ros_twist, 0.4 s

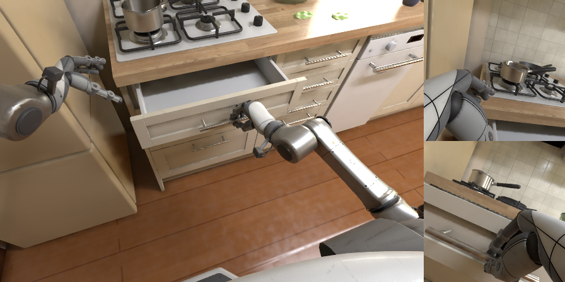R 582 -263 795, 57 28 -78, 81 0 59, 0, tips 17 41 134, 24 58 135, 7 55 133, -11 53 130. L 638 67 1000, 31 -72 -62, -95 -24 -19, 104, tips 9 10 133, 25 -112 135, 7 -113 135, -11 -113 131. Camera 125 -26 1358, 57 -19 -80, -32 -95 0

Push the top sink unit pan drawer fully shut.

right_twist: {linear: {x: 0.205, y: -0.001, z: -0.001}, angular: {x: -0.01, y: -0.14, z: 0.01}}
right_gripper: {position: 0.000}
right_thumb: {thumb_x: 0.000, thumb_y: 0.000, thumb_z: 0.000}
right_index: {index_x: 0.000, index_y: 0.000, index_z: 0.000}
right_middle: {middle_x: 0.000, middle_y: 0.000, middle_z: 0.000}
right_ring: {ring_x: 0.000, ring_y: 0.000, ring_z: 0.000}
left_twist: {linear: {x: 0.000, y: 0.001, z: 0.000}, angular: {x: 0.00, y: 0.00, z: 0.00}}
left_gripper: {position: 0.104}
left_thumb: {thumb_x: 0.000, thumb_y: 0.000, thumb_z: 0.000}
left_index: {index_x: 0.000, index_y: 0.000, index_z: 0.000}
left_middle: {middle_x: 0.000, middle_y: 0.000, middle_z: 0.000}
left_ring: {ring_x: 0.000, ring_y: 0.000, ring_z: 0.000}
